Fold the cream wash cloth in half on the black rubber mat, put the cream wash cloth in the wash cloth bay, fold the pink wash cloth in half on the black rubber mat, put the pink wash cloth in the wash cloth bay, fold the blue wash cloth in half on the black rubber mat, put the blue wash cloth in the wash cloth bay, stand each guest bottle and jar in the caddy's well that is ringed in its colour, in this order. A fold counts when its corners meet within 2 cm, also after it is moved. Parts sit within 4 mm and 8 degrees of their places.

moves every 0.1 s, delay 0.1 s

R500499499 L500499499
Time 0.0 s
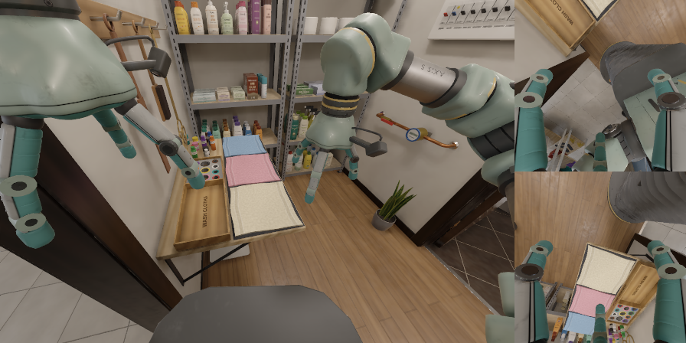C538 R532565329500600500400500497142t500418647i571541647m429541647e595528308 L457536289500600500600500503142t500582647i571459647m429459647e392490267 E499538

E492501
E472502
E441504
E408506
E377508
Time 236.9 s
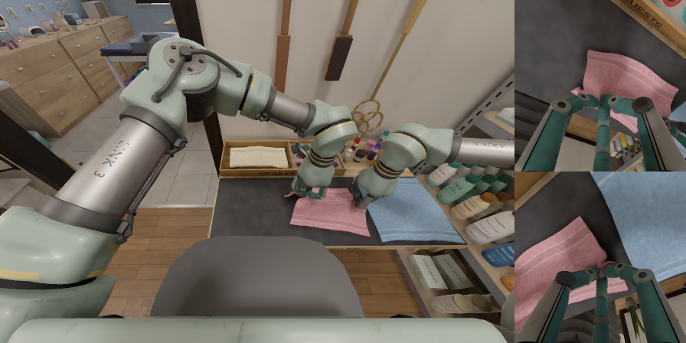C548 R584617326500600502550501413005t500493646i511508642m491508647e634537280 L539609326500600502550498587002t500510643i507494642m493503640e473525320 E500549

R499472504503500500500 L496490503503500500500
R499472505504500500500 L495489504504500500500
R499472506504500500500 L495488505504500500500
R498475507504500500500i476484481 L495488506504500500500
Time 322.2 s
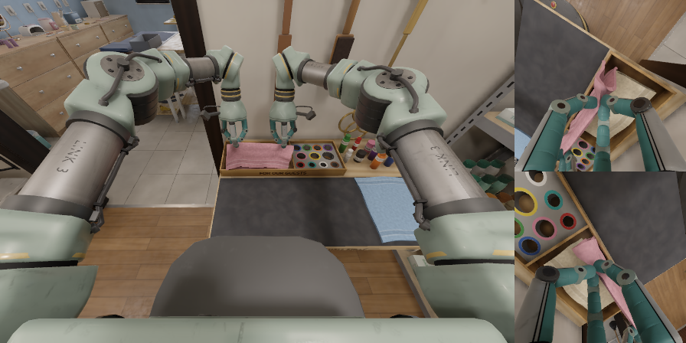C548 R522598373500597477414488451010t500484639i509492647m492491646e559536326 L482598373501597478413512548002t500508643i506491643m492502641e446531325 E500549

R501507510504500499500 L499507510504500500500
R501507511505500500500 L499507511505500500500
R501507511505500500500 L499508511505500500500
R501508511505500500500 L499508511505500501500
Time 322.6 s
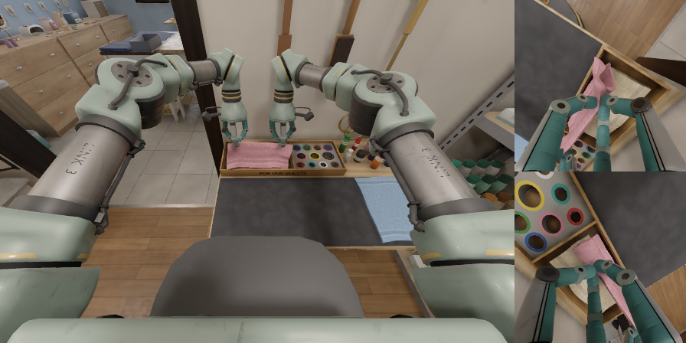C548 R522601377500598481414491451011t500484639i509492647m492491646e557538326 L482601377501598482413510549002t500508643i506491643m492502641e447534326 E500549

R501508511505500500500 L499508511505500501500
R501509511505500500500 L499508511505500501500
R501509511505500500500 L499509511505500500500
R501509510505500500500 L499509511505500500500
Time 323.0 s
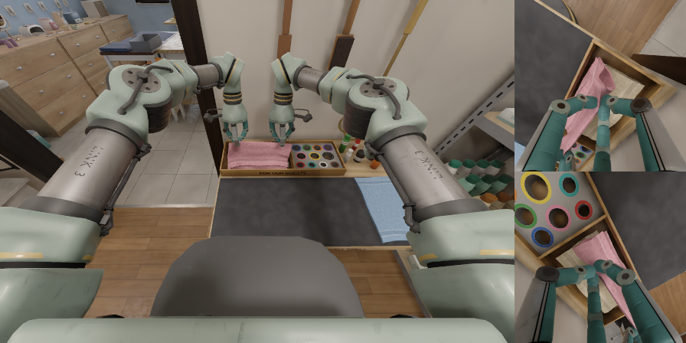C548 R522604381500599486413493450011t500484639i509492647m492491646e555541326 L482604381500599486413507549002t500508643i506491643m492502641e450536326 E500549

R501509510505500500500 L499509510506500500500
R501509510506500500500 L499509510506500500500
R501510509506500500500 L499510509506500500500
R501510509506500500500 L498510509505500500500
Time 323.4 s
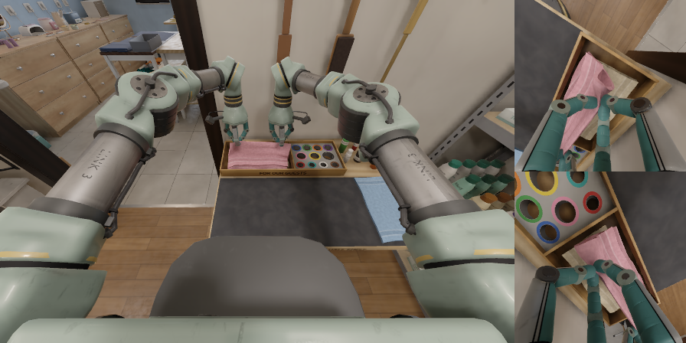C549 R522607385500600491414496450011t500484639i509492647m492491646e554543327 L482607385500600492413504550002t500508643i506491643m492502641e450539326 E500549

R501511509505500500500 L499510509505500500500
R501511509505500500500 L499510509505500500500
R501510508505500500500 L499510508505500500500
R501510507505500500500 L499511507505500500500
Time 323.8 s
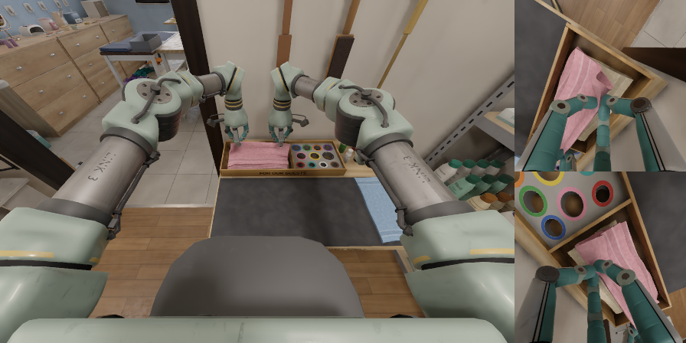C548 R522611389500600497414498450011t500484639i509492647m492491646e553546327 L482610389500600497413502550002t500508643i505491643m492502641e452542327 E500549

R501510507504500500500 L499510507505500500500
R501511507504500500500 L499510507505500500500
R501511507504500500500 L499510507504500500500
R501511506504500500500 L499511507504499500500
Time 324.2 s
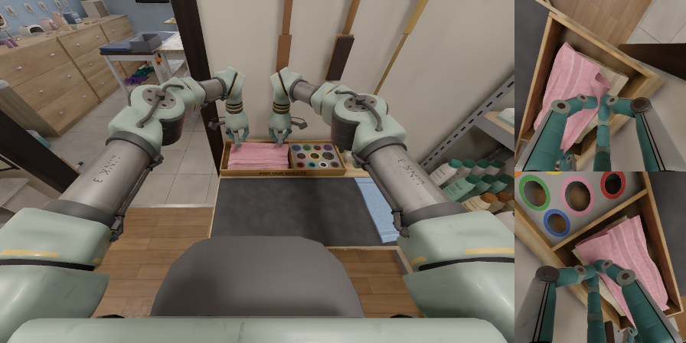C548 R522614392500600501414500450011t500484639i509492647m492491646e551549327 L482614392500600502413500550002t500508643i505491643m492502641e453545327 E500549

R501511506504500500500 L499511506504500500500
R501510505504500499500 L499510506504500500500
R501509505504500499500 L499509504503500500500
R501508504 L499508504503500500500
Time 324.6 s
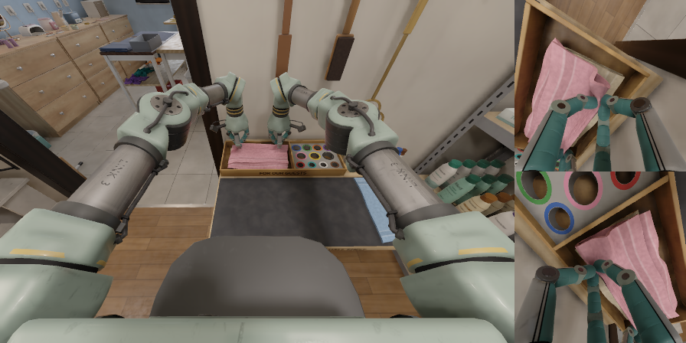C549 R522618395500600505414502450011t500484639i509492647m492491646e549551327 L482618395501600505413498550002t500508643i505491643m492502641e455548327 E500549

R502508503503500500500 L499507503503500500500
R501508501 L499507502503500501500
R501507501503500500500 L498507501
R501506500 L499506500502500500500
